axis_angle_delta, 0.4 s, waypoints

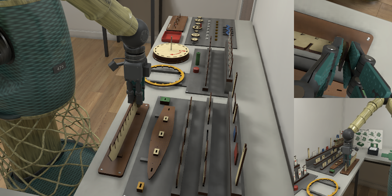R 519 34 64, -1 0 -100, -31 95 0, 13. Base. Camera 960 -615 591, -43 71 -56, 86 52 -1

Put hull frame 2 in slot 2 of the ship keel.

position: 0.1 0.0 3.3; rotation: -0.01 0.00 -1.00 1.5
base: 0.0 0.0 0.0
